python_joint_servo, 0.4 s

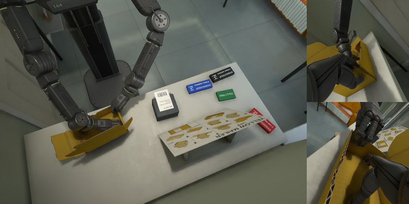R joints 46 5 -50 24 86 -51 -87, 563 -63 758, 1 3 -100, 23 97 3, 81, tips 12 -32 88, 18 110 87, 4 113 89, -11 109 90, -26 103 72. L joints 46 28 -85 73 106 -13 -65, 510 10 807, 23 -26 -94, -30 90 -32, 5, tips 14 -30 103, 21 -46 103, 4 -50 103, -9 -36 47, -18 -35 42. Torso joints 824. Base. Camera 899 61 1740, -36 14 -92, 37 93 0
right.servo_j([0.808, 0.082, -0.869, 0.417, 1.504, -0.898, -1.516])
right.gripper.move(0.081)
right.move_thumb(0.012, -0.032, 0.088)
right.move_index(0.018, 0.110, 0.087)
right.move_middle(0.004, 0.113, 0.089)
right.move_ring(-0.011, 0.109, 0.090)
right.move_little(-0.026, 0.103, 0.072)
left.servo_j([0.796, 0.495, -1.491, 1.281, 1.844, -0.232, -1.142])
left.gripper.move(0.005)
left.move_thumb(0.014, -0.030, 0.103)
left.move_index(0.021, -0.046, 0.103)
left.move_middle(0.004, -0.050, 0.103)
left.move_ring(-0.009, -0.036, 0.047)
left.move_little(-0.018, -0.035, 0.042)
torso.move(0.824)
base.move(0.000, 0.000, 0.000)

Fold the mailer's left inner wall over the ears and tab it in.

right.servo_j([0.808, 0.070, -0.856, 0.391, 1.519, -0.895, -1.545])
right.move_thumb(0.013, -0.012, 0.100)
right.move_index(0.017, 0.098, 0.096)
right.move_middle(0.004, 0.105, 0.093)
left.servo_j([0.794, 0.488, -1.486, 1.278, 1.847, -0.233, -1.146])
left.gripper.move(0.000)
left.move_thumb(0.018, -0.061, 0.086)
left.move_index(0.018, -0.034, 0.098)
left.move_middle(0.004, -0.038, 0.097)
left.move_ring(-0.009, -0.037, 0.047)
